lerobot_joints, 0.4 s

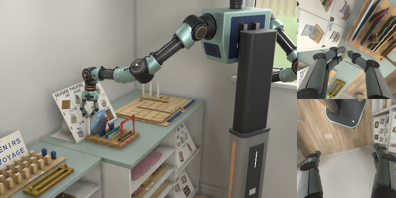R joints -58 6 126 4 -67 -16, 95 -254 70, 0 0 -100, 94 34 0, 126, tips 0 -75 146, 12 74 147, -12 74 147. L joints 19 46 55 41 -79 30, 464 631 156, 7 7 -100, -59 -81 -9, 3, tips 0 10 145, 12 -11 146, -12 -8 146. Torso joints 917. Base. Camera -1286 1347 882, 80 -50 -32, -53 -85 0
{"right_j1.pos": -58.2, "right_j2.pos": 6.2, "right_j3.pos": 125.6, "right_j4.pos": 3.6, "right_j5.pos": -67.2, "right_j6.pos": -16.0, "right_grip.pos": 100, "right_thumb_x.pos": 0.0, "right_thumb_y.pos": -74.9, "right_thumb_z.pos": 145.6, "right_index_x.pos": 11.5, "right_index_y.pos": 73.7, "right_index_z.pos": 146.7, "right_middle_x.pos": -11.5, "right_middle_y.pos": 73.7, "right_middle_z.pos": 146.7, "left_j1.pos": 19.2, "left_j2.pos": 45.8, "left_j3.pos": 55.1, "left_j4.pos": 41.1, "left_j5.pos": -78.6, "left_j6.pos": 29.8, "left_grip.pos": 2, "left_thumb_x.pos": 0.0, "left_thumb_y.pos": 10.3, "left_thumb_z.pos": 144.9, "left_index_x.pos": 11.5, "left_index_y.pos": -11.0, "left_index_z.pos": 145.5, "left_middle_x.pos": -11.5, "left_middle_y.pos": -8.3, "left_middle_z.pos": 146.1, "t1.pos": 917.4, "forward.pos": 0.0, "left.pos": 0.0, "turn_left.pos": 0.0}

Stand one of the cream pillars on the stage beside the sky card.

{"right_j1.pos": -58.2, "right_j2.pos": 6.3, "right_j3.pos": 125.6, "right_j4.pos": 3.6, "right_j5.pos": -67.2, "right_j6.pos": -16.0, "right_grip.pos": 100, "right_thumb_x.pos": 0.0, "right_thumb_y.pos": -74.9, "right_thumb_z.pos": 145.6, "right_index_x.pos": 11.5, "right_index_y.pos": 73.6, "right_index_z.pos": 146.8, "right_middle_x.pos": -11.5, "right_middle_y.pos": 73.6, "right_middle_z.pos": 146.8, "left_j1.pos": 19.4, "left_j2.pos": 45.2, "left_j3.pos": 53.8, "left_j4.pos": 40.6, "left_j5.pos": -77.6, "left_j6.pos": 29.3, "left_grip.pos": 0, "left_thumb_x.pos": 0.0, "left_thumb_y.pos": 2.0, "left_thumb_z.pos": 141.1, "left_index_x.pos": 11.5, "left_index_y.pos": -3.6, "left_index_z.pos": 142.5, "left_middle_x.pos": -11.5, "left_middle_y.pos": -3.9, "left_middle_z.pos": 144.3, "t1.pos": 917.4, "forward.pos": 0.0, "left.pos": 0.0, "turn_left.pos": 0.0}
